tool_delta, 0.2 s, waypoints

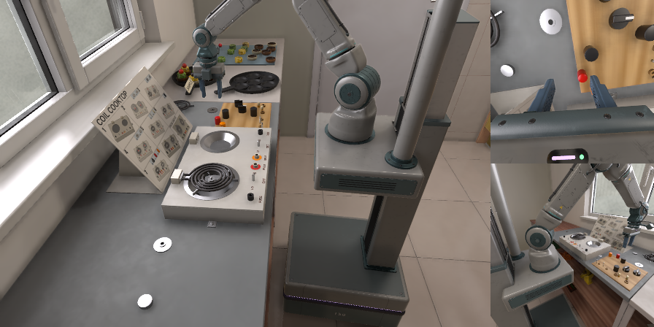R -155 546 1178, 0 100 0, 98 0 -19, 54. Base. Camera 668, -3 60 80, 100 4 0

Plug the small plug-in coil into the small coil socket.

R521470511500500493488 B500500500
